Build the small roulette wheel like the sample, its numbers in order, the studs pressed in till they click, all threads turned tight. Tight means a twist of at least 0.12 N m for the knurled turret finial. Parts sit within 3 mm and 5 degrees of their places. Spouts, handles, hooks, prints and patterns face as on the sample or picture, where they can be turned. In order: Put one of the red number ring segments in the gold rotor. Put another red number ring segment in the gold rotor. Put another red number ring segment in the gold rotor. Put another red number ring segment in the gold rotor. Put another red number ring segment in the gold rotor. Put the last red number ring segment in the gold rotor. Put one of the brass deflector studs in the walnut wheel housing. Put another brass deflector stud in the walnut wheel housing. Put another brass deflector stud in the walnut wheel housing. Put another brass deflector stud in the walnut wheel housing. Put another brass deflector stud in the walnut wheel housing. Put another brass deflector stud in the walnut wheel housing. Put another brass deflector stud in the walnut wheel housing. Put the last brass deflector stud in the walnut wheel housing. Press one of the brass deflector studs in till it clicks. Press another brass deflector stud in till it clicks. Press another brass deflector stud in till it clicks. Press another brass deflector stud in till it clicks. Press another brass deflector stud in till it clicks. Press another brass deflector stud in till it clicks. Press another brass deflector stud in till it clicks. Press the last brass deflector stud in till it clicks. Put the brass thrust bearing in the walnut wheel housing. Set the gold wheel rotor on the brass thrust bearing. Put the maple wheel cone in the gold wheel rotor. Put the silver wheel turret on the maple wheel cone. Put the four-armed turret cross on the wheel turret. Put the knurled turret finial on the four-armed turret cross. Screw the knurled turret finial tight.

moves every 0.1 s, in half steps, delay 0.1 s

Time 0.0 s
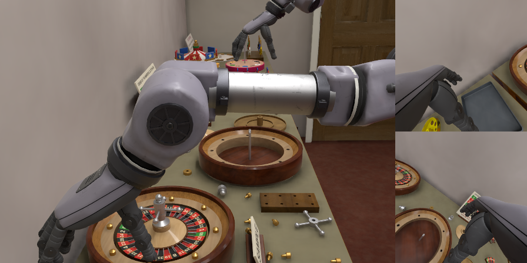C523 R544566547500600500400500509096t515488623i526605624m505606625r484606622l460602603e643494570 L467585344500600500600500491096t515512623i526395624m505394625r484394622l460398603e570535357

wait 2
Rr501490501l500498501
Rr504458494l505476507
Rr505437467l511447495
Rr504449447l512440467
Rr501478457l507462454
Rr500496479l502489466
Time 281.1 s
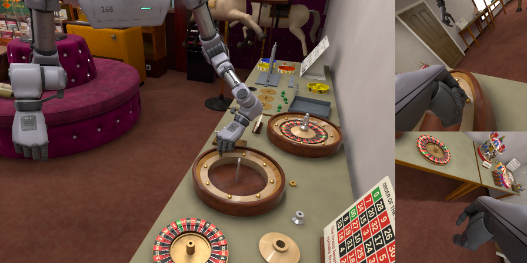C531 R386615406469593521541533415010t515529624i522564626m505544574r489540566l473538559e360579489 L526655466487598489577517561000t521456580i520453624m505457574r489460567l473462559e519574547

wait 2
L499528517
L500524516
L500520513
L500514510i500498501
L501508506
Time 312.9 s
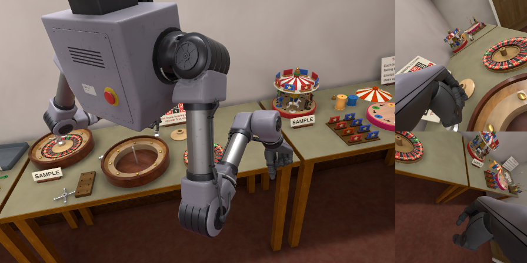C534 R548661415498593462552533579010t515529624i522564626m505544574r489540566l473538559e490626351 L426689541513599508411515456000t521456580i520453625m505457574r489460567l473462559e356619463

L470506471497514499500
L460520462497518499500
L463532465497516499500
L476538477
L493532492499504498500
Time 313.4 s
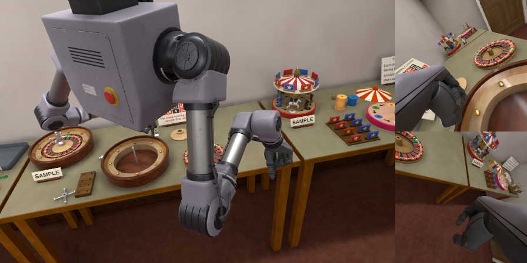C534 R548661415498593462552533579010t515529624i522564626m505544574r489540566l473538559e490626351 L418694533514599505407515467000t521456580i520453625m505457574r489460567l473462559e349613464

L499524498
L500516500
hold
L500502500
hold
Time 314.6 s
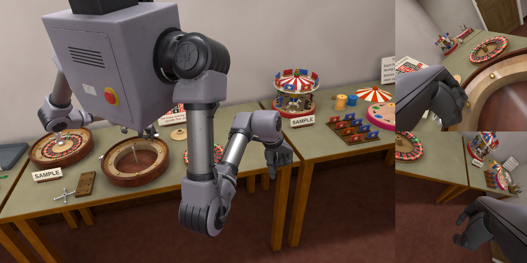C534 R548661415498593462552533579010t515529624i522564626m505544574r489540566l473538559e490626351 L417700533515599505407516468000t521456580i520453625m505457574r489460567l473462560e353616463

L497510499
L496512495
L493516494
L493518492i500501500
L489522489
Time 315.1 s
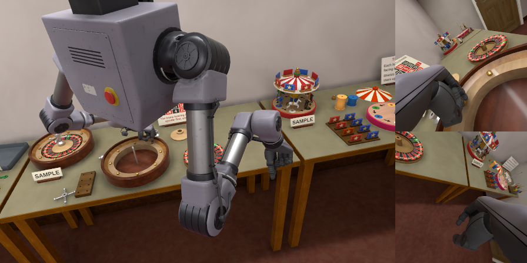C534 R548661415498593462552533579010t515529624i522564626m505544574r489540566l473538559e490626351 L417703532516599505407517468000t521456580i520452625m505457574r489460567l473462560e354617463

L490520491
L488522490499500503500
hold
hold
hold
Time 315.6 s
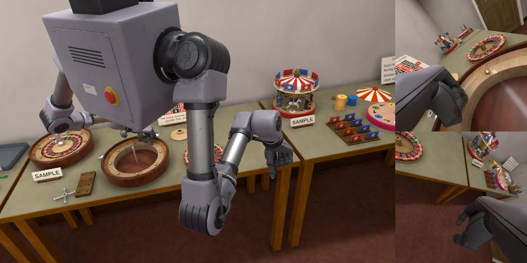C534 R548661415498593463552533579010t515529624i522564626m505544574r489540566l473538559e490626351 L416704531516598505407517467000t521456580i521451625m505457574r489460567l473462560e353617462

L493518492
L493512494
L497506497
L500498500i500503499
L501492504i500504499
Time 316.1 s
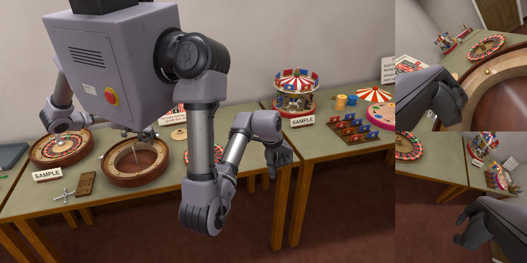C534 R548661415498593462552533579010t515529624i522564626m505544574r489540566l473538559e490626351 L416704531516599505407516467000t521456580i521452625m505457574r489460567l473462560e354617462

L505486509
L506482511
L505482509i500499500
L502472506
L500460500500502500500i500498501
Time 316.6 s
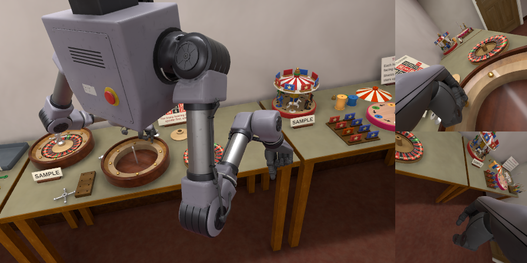C534 R548661415498593462552533579010t515529624i522564626m505544574r489540566l473538559e490626351 L418700533515599505407516468000t521456580i520455624m505457574r489460567l473462559e352615463

L498454501500512500500
L497458503500522500500i500501500
L496472506500532500500i500501500
L493494505500534500500
L496512506500532500500
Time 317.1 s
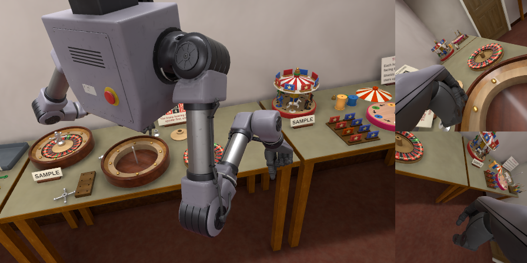C534 R548661415498593462552533579010t515529624i522564626m505544574r489540566l473538559e490626351 L417690533515599503402515485000t521456580i520454624m505457574r489460567l473462559e346609472

L498522505500528500500
L499528503497518499500
L500530500
L499526498500502500500
L500516500
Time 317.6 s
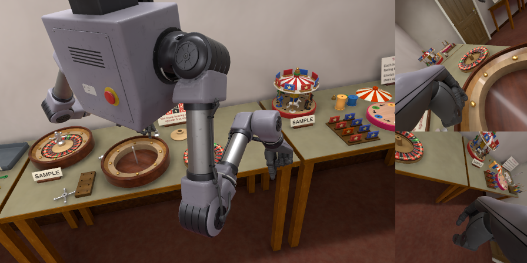C534 R548661415498593462552533579010t515529624i522564626m505544574r489540566l473538559e490626351 L416697534516599500401516501000t521456580i520454624m505457574r489460567l473462560e353614475

L498510501
hold
hold
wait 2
L500502500
L500506500
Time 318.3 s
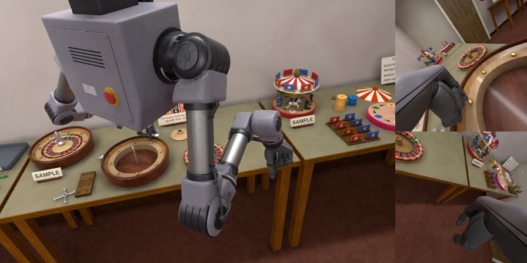C534 R548661415498593462552533579010t515529624i522564626m505544574r489540566l473538559e490626351 L416698534516599500401516501000t521456580i520454624m505457574r489460567l473462560e354615474

L500510500
L500512500
L499510498
L499510496
L496512495
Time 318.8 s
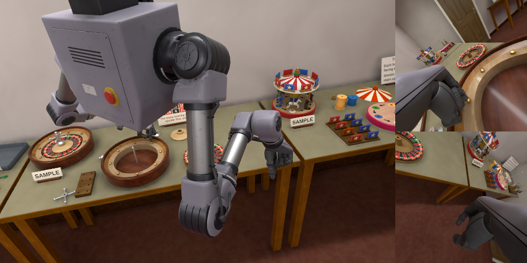C534 R548661415498593462552533579010t515529624i522564626m505544574r489540566l473538559e490626351 L416701534516599500401516501000t521456580i520454624m505457574r489460567l473462560e356616474

L493518492i500499500
L489524489
L489528487i500498501
L487532483i500497501
L485536482i500497501
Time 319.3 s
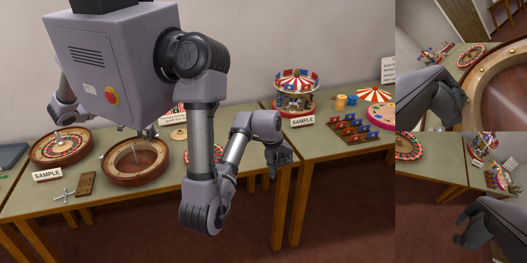C534 R548661416498593463552533579010t515529624i522564626m505544574r489540566l473538559e490625351 L416701534517599501402517502000t521456580i520454624m505457574r489460567l473462560e356616474

Li500497501
L487536481
Li500497501
Li500497501
Li500497501
L489534483
L490528485i500496501
L493524488
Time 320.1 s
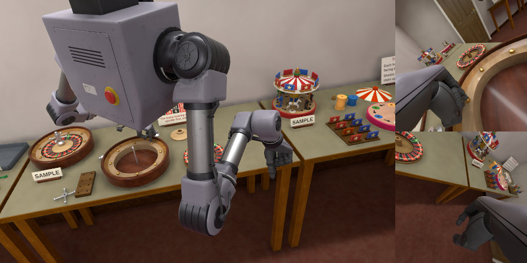C534 R548661416498593463552533579010t515529624i522564626m505544574r489540566l473538559e490626351 L416701534518598501402518502000t521456580i520453624m505457574r489460567l473462560e355616474

L496516491
L498510494
L499504496
L500498500
L503490501
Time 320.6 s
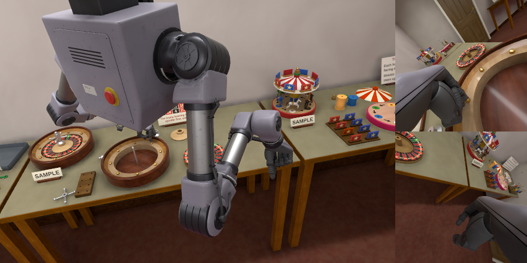C534 R548661415498593462552533579010t515529624i522564626m505544574r489540566l473538559e490626351 L416701534516599500401516501000t521456580i520453624m505457574r489460567l473462559e355616474

L503482501
L501474502i500498501
L500470500
L500470500i500499500
L500474500i500501500
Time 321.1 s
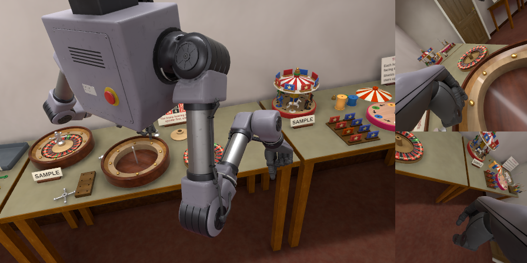C534 R548661415498593462552533579010t515529624i522564626m505544574r489540566l473538559e490626351 L416695534516599500401516501000t521456580i521451625m505457574r489460567l473462560e351612475

L500480500
L500490500i500501500
hold
hold
L500500500
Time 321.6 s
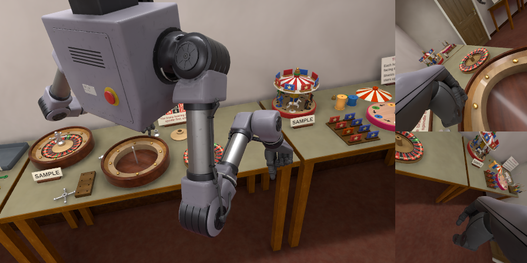C534 R548661415498593462552533579010t515529624i522564626m505544574r489540566l473538559e490626351 L416692534516599500401516501000t521456580i520453625m505457574r489460567l473462560e349610475

Lt500500508i501491503
Lt498508529i502473505
Lt495533542i504455502
Lt495551533i505453497
Lt496546515i503467495
Lt499528501
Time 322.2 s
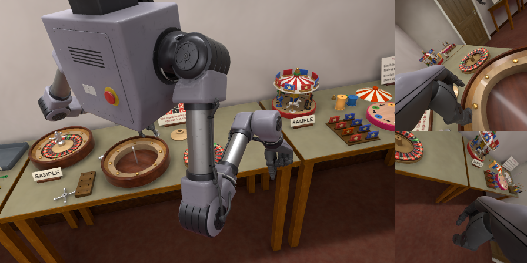C534 R548661415498593462552533579010t515529624i522564626m505544574r489540566l473538559e490626351 L416692534516599500401516501055t516501625i525404627m505457574r489460567l473462560e349610475

Lt500512498
hold
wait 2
B500500501
B508502510
B523505525
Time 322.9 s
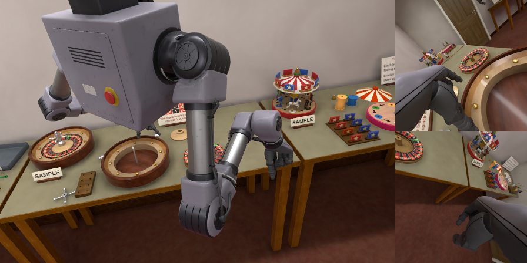C534 R548661415498593462552533579010t515529624i522564626m505544574r489540566l473538559e491626353 L416692534516599500401516501070t515513623i526398625m505457574r489460567l473462560e349610475

L502498506 B539509542
B550511555
B553512559
B552512558
B543510548
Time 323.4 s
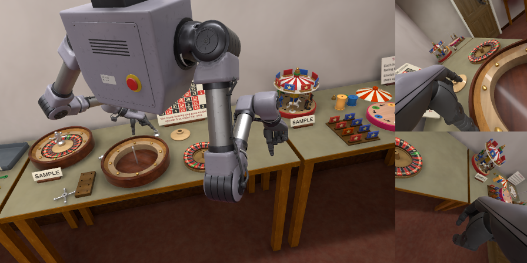C534 R555661455505593463538533587010t515529624i522564626m505544574r489540566l473538559e510626386 L404692549516599503403516484070t515513623i526398625m505457574r489460567l473462560e348610480

B530507534
B514503516
hold
hold
hold
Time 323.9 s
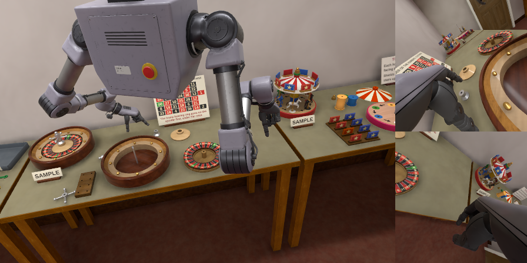C534 R555661474508593463530533589010t515529624i522564626m505544574r489540566l473538559e515626397 L397692555515599504404516476070t515513623i526398625m505457574r489460567l473462559e347610481

hold
hold
hold
L492502501496494500500t500497501i500502500
L484504502489486498500t500493501i500506500
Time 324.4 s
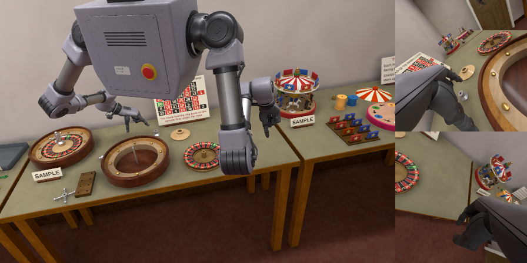C534 R555661473508593463530533589010t515529624i522564626m505544574r489540566l473538559e515626397 L396692555515599503405516474069t515512623i525399626m505457574r489460567l473462560e347610481

L470506500482478498500t499490501i499508500
L462510501478474498500t499489501i499507499
L456512502478472498500t500490499i500507497
L452514503478472498500t500490494i499509493
L451518501476472498500t500489489i499510489
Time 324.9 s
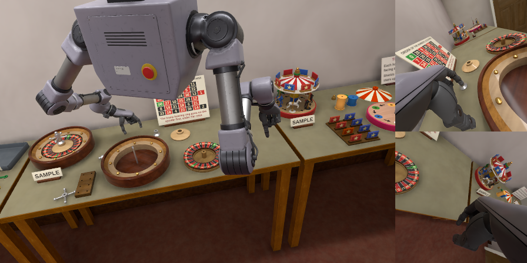C534 R555661473508593463530533589010t515529624i522564626m505544574r489540566l473538559e515626397 L386694555519598488414511451045t515495623i524413623m505457574r489460567l473462560e344607484

L451520501475472496500t500490486i499510487
L453524500477472496500t500490489i499509490
L453532500478472498500t500499500i500500499
L460540502478474500500t500497500i500502499m500500499r500500498l500500499
L468546501480478499500t500499498i500503499m500500499r500500499l500500501
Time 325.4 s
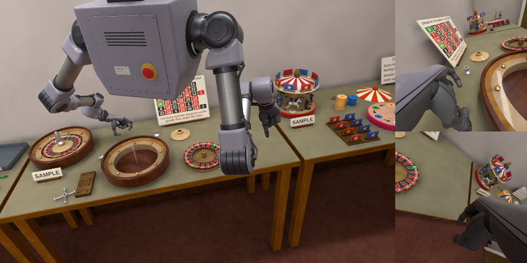C534 R555661473508593463530533589010t515529624i522564626m505544574r489540566l473538559e515626397 L375702554527593473429500429030t515485612i524423612m505457574r489460566l473462559e347609488

L480546499487484499500i500503498m500499500l500500501
L491540499494492500500t500498498i500503499m500500501r500500501l500500501
L498528501t500497500
L500518500t500496499i500503499m500500499r500499500l500500499
Lt500498500i500501500m500500499
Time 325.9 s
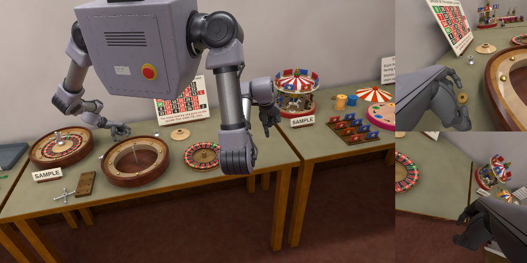C534 R555661473508593463530533589010t515529624i522564626m505544574r489540566l473538559e515626397 L372711554530591470435496424023t515480609i523428609m505456574r489460566l473462560e354614493

Li500499500
Lm500500501
Li500499500r500501500
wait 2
L508516510
L517530517
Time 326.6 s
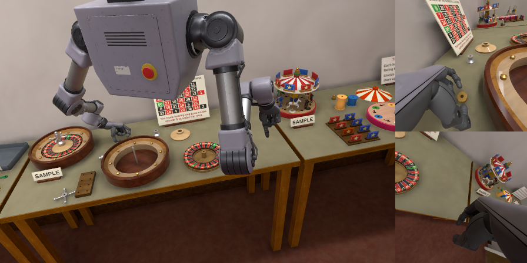C534 R555661473508593463530533589010t515529624i522564626m505544574r489540566l473538559e515626397 L372712555529591470435496424023t515480609i523427609m505456575r489460566l473462559e356615494

L518534515
L508530505
L500524500
L500518500
hold
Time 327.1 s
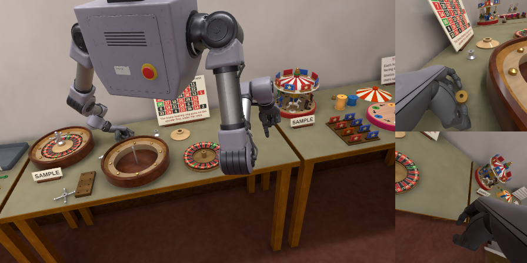C534 R555661473508593463530533589010t515529624i522564626m505544574r489540566l473538559e515626397 L375719557529591470435496424023t516480608i523427609m505456575r489460566l473462559e364618502

hold
hold
Lt499496501i500503501
Lt499495501i500504501
hold
Lt499497500i500505500
